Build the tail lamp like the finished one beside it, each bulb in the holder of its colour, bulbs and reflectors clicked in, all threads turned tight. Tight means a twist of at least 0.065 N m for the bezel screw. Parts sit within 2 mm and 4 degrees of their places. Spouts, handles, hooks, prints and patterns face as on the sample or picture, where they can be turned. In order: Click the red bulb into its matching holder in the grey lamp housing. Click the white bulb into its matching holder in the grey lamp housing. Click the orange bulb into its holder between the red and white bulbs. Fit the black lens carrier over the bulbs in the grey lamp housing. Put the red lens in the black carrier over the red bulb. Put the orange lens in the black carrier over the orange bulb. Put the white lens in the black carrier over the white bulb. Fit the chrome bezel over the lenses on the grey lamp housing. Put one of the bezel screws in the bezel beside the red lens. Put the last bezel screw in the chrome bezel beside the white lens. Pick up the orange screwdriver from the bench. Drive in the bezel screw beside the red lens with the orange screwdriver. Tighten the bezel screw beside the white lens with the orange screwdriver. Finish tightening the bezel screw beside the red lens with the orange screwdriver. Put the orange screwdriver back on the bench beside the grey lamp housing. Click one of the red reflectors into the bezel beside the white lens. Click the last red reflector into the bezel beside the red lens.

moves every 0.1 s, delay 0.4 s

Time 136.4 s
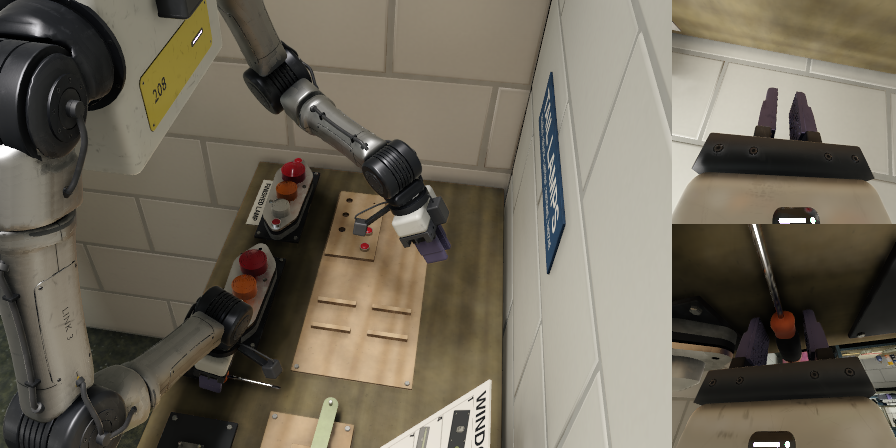C544 R442751411480598504479500402044e420670343 L540708443547585478529509595018e468667517

hold
hold
hold
hold
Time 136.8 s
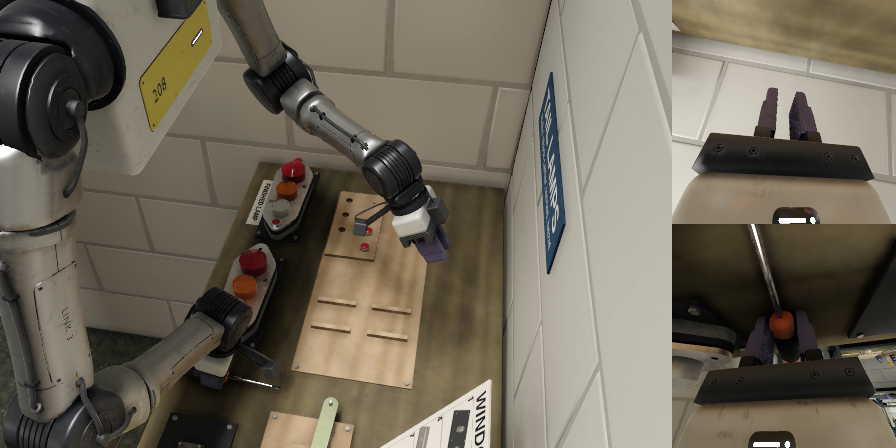C544 R442752411480598504479500402029e420670343 L540708443547585478529509595018e468667517

hold
R500490500 L500500500501500500528
R501480500500501501500
R507474500501502506500 L500500499500500500500
R515474501502504511500 L499500499
R522474501502505515500 L492496498499500501500
R524475501502506517500 L481492495498501501500
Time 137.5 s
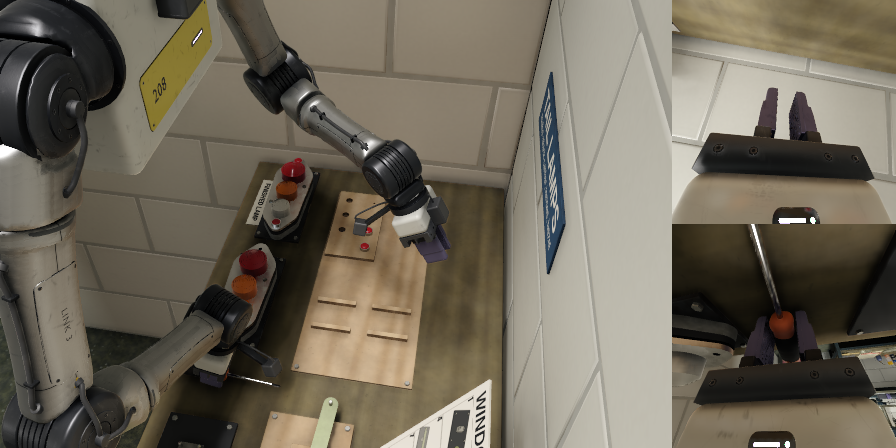C544 R442749411480598504479500402029e420670342 L540708443547586478529508595018e468667517

R524476502502506518500 L466487492497501501500e479503504
R524476502502506518500 L457483489496501502500e472504504
R523476501501506518500 L451481487495502502500e470503503
R524476501500506518500 L450480486495502502500e471501504
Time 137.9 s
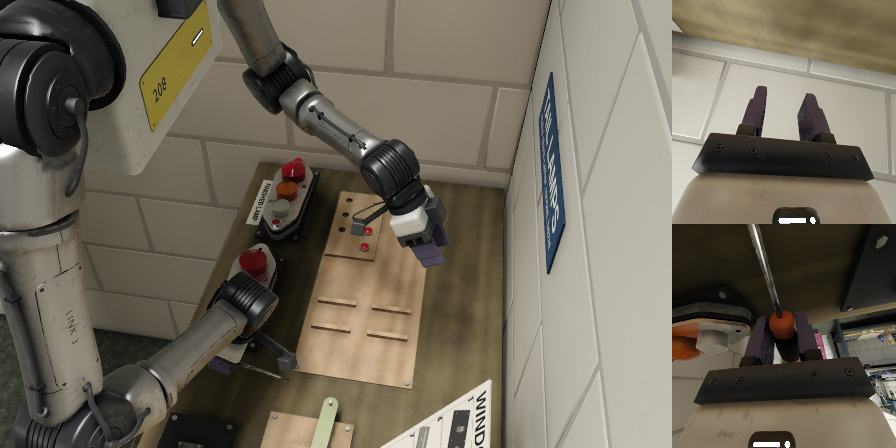C544 R449737411462592509472497404029e426669341 L537706442546586477530510595046e467667518

R524476501500506518500e528499509 L450480487495502502500e470501502
R524475501500505518500e535496503 L450479487495502502500e470501500
R524475500500505518500e541492499 L450480486495502503500e469500499
R525475501500504518500e542490499 L450480486495501503500e468499498
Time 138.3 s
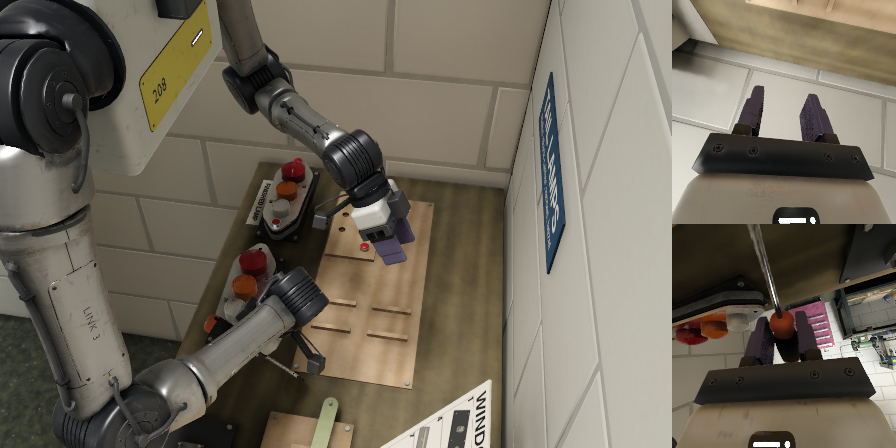C544 R458729411443581514466492406029e433670343 L520700437544585471531515594046e458668519

R525475501500504519500e542488500 L450480486495501502500e467498497
R524475501499504519500e540487501 L450480487495502502500e466497497
R524476501499504518500e536487503 L452482486495502502500
R522478500499503516500e530488505 L458486486495502502500
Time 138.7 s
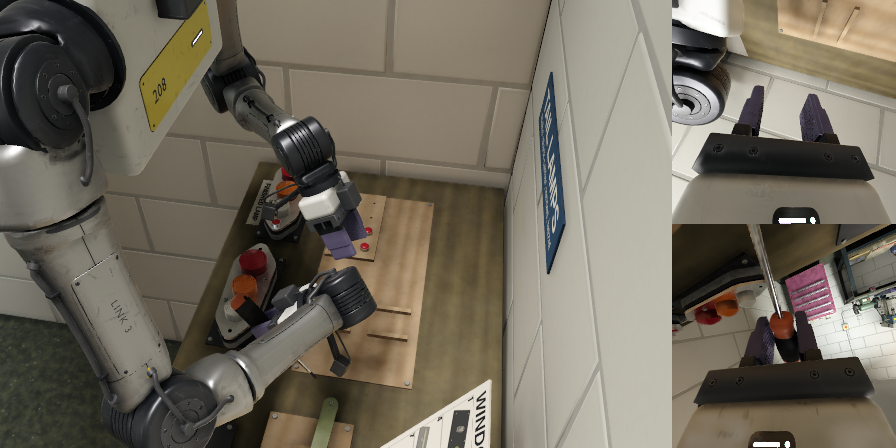C544 R469717412423561519462481409029e451667345 L497690431540584463533524591046e442668519

R517483500499502512500e523491504 L474498487497501502500
R511488501499501508500e516493503 L491508489
R506494500500500504500 L501509493
R502497499500500502500 L501503497
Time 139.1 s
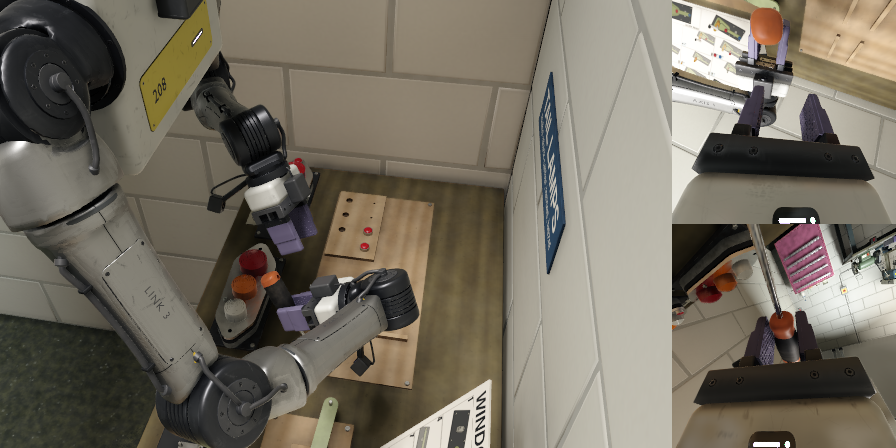C544 R478708412411541523464470412029e465662347 L478683425537582457534531589046e429667517

R499500500
L500500500
hold
hold
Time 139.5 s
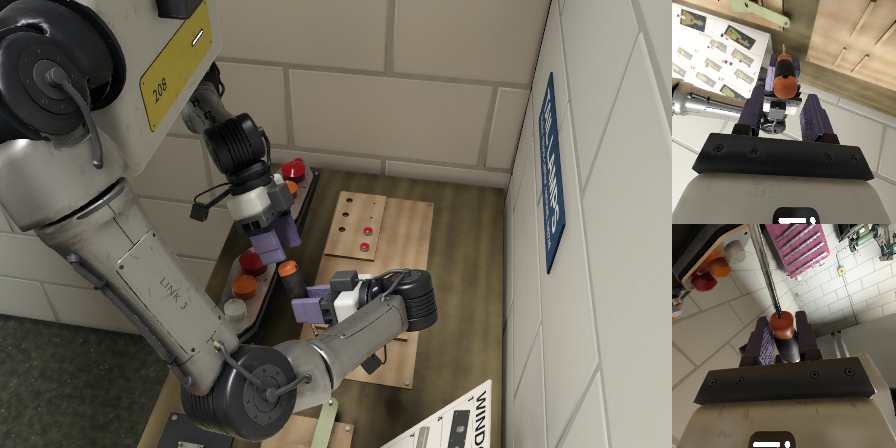C544 R482704412409534523466467412029e470660347 L476685422536582456534532588046e427667515

hold
L501507498
L503515495499501501500
L506521491
L508522489
L508520488
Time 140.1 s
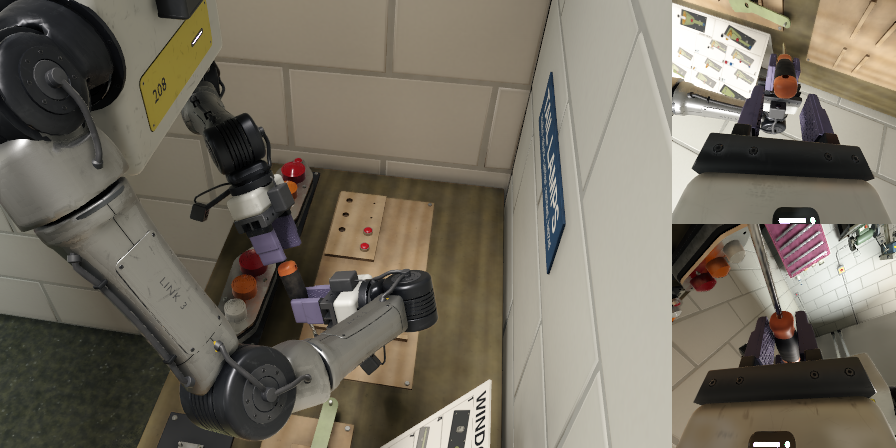C544 R481704413409534523466467412029e470660348 L476685422536582456534532588046e427667515

L507517490
L505513493
L503509496
L502504498
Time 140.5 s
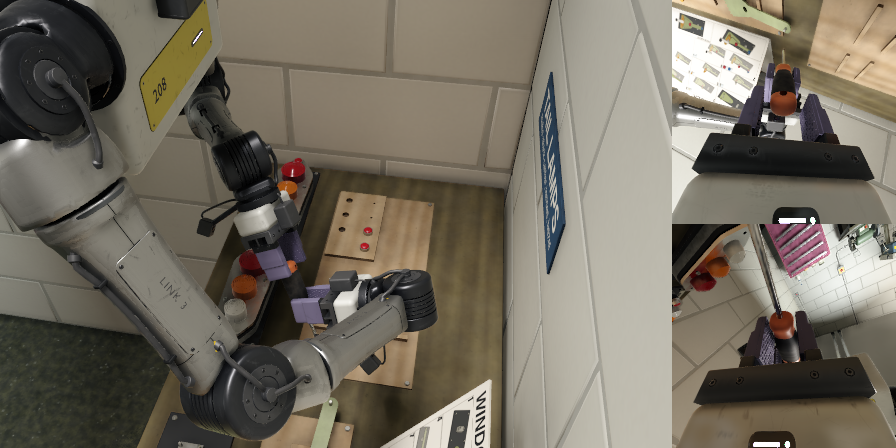C544 R481704413409534523466467412029e469660348 L478694418535582455535533588046e431669513

L501501499
hold
hold
L500500500500500500460
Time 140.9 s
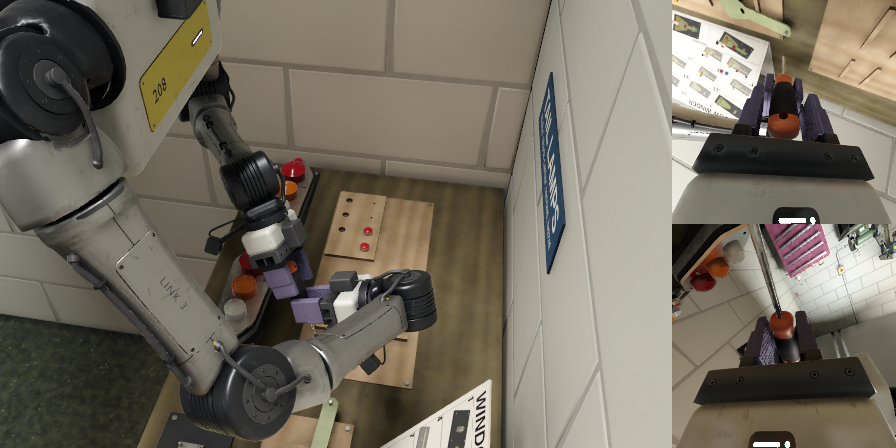C544 R481705413409534523466467412029e469660348 L480699416535582455535533588046e432669511

L500500500500500500460
L500500500500500500460
L500500500500500500460
L500500500500500500466
hold
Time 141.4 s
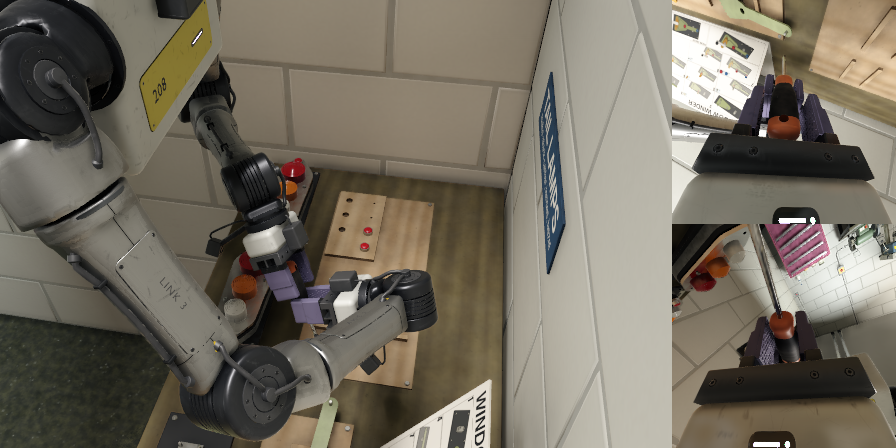C544 R481705413409534523466467412029e469660348 L480699415535582455535533588046e432669511

hold
hold
R500500500500500500515
hold
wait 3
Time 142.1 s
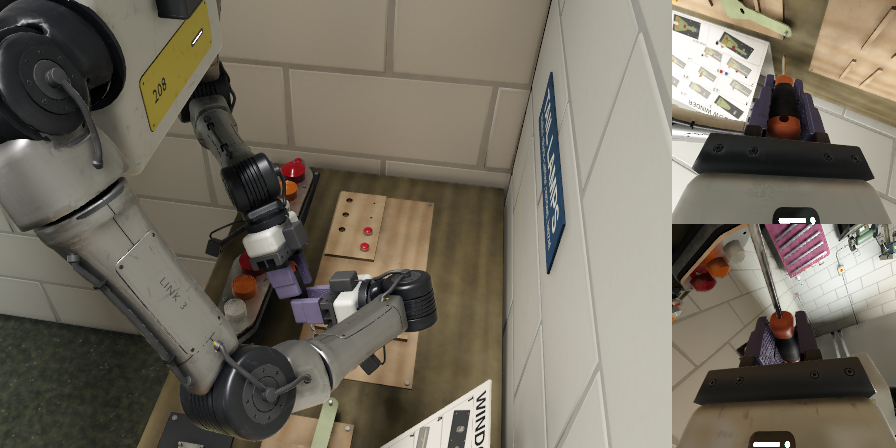C544 R481705413409534523466467412029e469660348 L480699415535582455535533588031e432669511

hold
R505498499
R514495496e515491497
R518493492500501498500e520485491
